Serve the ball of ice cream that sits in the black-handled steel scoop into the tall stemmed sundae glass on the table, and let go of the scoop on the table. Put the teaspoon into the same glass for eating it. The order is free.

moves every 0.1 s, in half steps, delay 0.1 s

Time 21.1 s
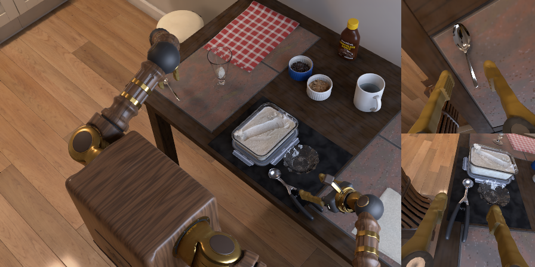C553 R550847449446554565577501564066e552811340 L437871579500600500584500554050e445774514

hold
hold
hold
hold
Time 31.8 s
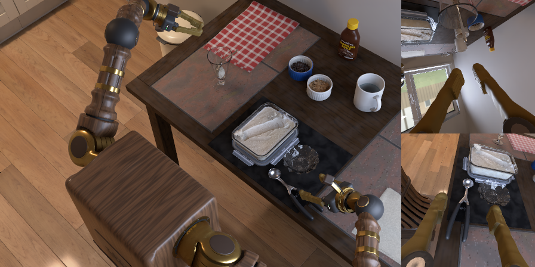C553 R550847449446554565577501564066e552811340 L472814585588547491509501600016e418754519

done
